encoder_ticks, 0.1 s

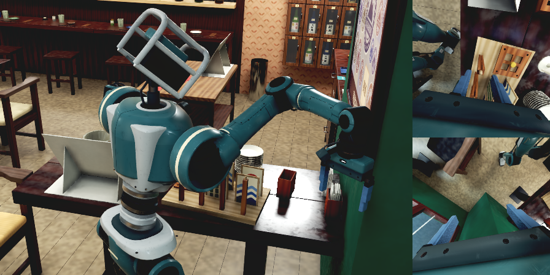R joints 116 -3 78 106 61 94 73, 257 -524 1202, 0 0 -100, 0 100 0, 110. L joints 66 70 -78 135 75 -88 6, 315 250 968, 2 0 -100, 85 52 2, 44. Torso joints 463. Base. Camera -639 -1062 1800, 58 70 -41, 78 -63 3
3370,2016,2940,3255,2747,3119,2878,110,2797,2843,1158,3588,2906,1051,2120,44,463,0,0,2048

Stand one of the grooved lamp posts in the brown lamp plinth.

3370,2016,2940,3255,2747,3119,2878,110,2797,2840,1157,3589,2904,1048,2120,44,463,0,0,2048
